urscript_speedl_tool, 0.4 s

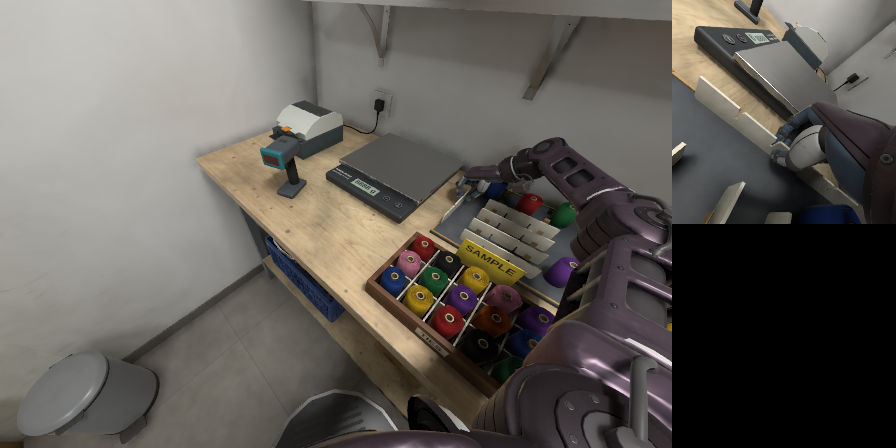R 373 423 503, -6 100 6, -70 -9 71, 7, tips 13 29 104, 20 49 105, 5 49 105, -8 33 55, -18 32 50. Base. Camera 459, 0 73 68, 100 0 0

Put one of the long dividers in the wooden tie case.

speedl(in_tool([0.000, 0.000, 0.000, 0.00, 0.00, 0.00]), a=5)
rq_move(255)
set_thumb([0.000, 0.012, -0.001])
set_index([0.000, -0.011, 0.000])
set_middle([0.000, -0.012, 0.000])
set_ring([0.000, 0.000, 0.000])
set_little([0.000, 0.000, 0.000])
set_base([0.000, 0.000, 0.000])
